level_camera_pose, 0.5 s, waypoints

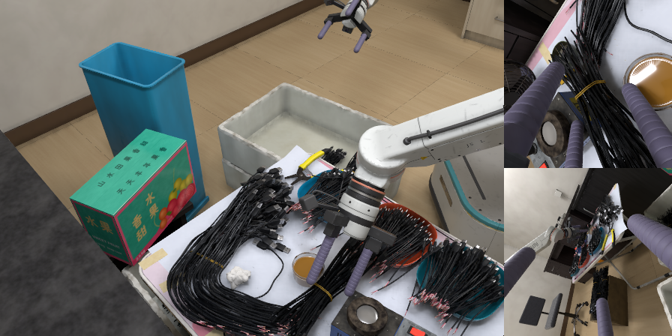R 227 584 1233, -42 7 -90, -86 28 43, 116. L 92 690 469, -44 73 -52, -27 45 85, 75. Camera 1284, -4 66 75, 100 6 0
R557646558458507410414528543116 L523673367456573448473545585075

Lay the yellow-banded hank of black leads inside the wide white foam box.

R578638588443507418422528556116 L523647373454573449475545586066
